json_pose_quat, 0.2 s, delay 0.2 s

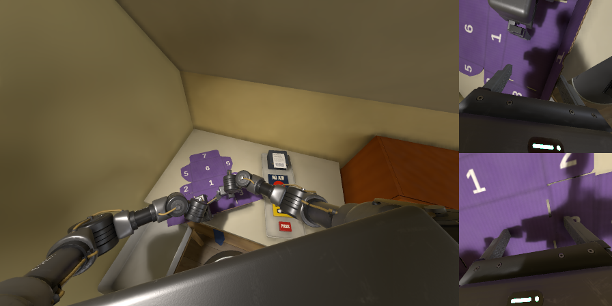R 494 -104 16, 22 1 -98, 4 -100 0, 109. L 418 24 86, 36 -18 -92, -93 -11 -34, 91. Base. Camera 119 -18 875, 61 -15 -78, -24 -97 0
{"right": {"position": [0.494, -0.104, 0.016], "rotation": [0.003, -0.994, -0.022, -0.109], "gripper": 0.109}, "left": {"position": [0.418, 0.024, 0.086], "rotation": [0.055, -0.720, 0.663, -0.196], "gripper": 0.091}, "base": [0.000, 0.000, 0.000]}

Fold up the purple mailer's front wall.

{"right": {"position": [0.492, -0.105, 0.007], "rotation": [0.004, -0.994, -0.025, -0.105], "gripper": 0.110}, "left": {"position": [0.482, 0.025, 0.062], "rotation": [0.011, -0.725, 0.671, -0.154], "gripper": 0.090}}
